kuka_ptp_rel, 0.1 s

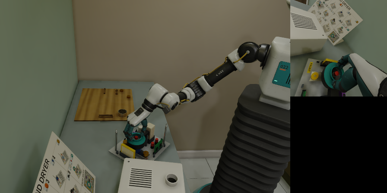R joints 15 37 93 21 -73 28, 502 -487 104, 1 0 -100, 90 -44 0, 44, tips 14 16 124, 23 76 125, 6 75 125, -10 43 56, -22 41 51. Torso joints 433. Base. Camera 1185 -46 761, -75 -45 -48, -55 83 8

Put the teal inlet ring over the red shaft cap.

GRIP(45.1)
SET_thumb({thumb_x 0.0, thumb_y -3.2, thumb_z 0.0})
SET_index({index_x 0.1, index_y 3.0, index_z 0.0})
SET_middle({middle_x 0.0, middle_y 3.0, middle_z 0.0})
